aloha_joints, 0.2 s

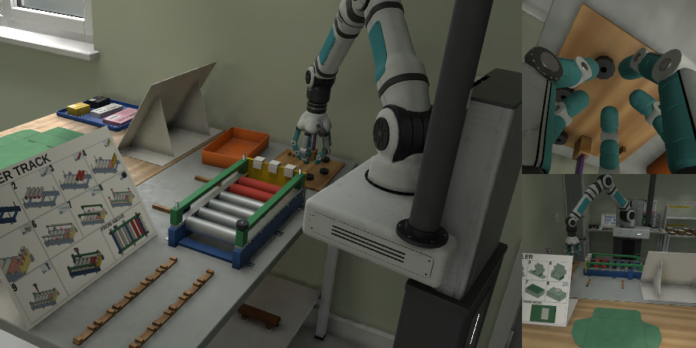R joints 41 39 101 1 41 -30, 470 -353 92, 0 1 -100, 98 -21 -1, 39, tips 0 -28 147, 26 -9 147, 17 22 147, -16 23 146, -26 -8 146. Torso joints 692. Base. Camera -289 1046 756, 51 -75 -42, -81 -58 7
[0.716, 0.679, 1.763, 0.012, 0.709, -0.517, 0.25, 0.000, -0.028, 0.147, 0.026, -0.009, 0.147, 0.017, 0.022, 0.147, -0.016, 0.023, 0.146, -0.026, -0.008, 0.146, 0.692, 0.000, 0.000, 0.000]

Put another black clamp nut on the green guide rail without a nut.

[0.728, 0.771, 1.713, 0.003, 0.659, -0.585, 0.25, 0.000, -0.028, 0.146, 0.026, -0.009, 0.146, 0.017, 0.022, 0.147, -0.016, 0.023, 0.146, -0.026, -0.008, 0.146, 0.692, 0.000, 0.000, 0.000]
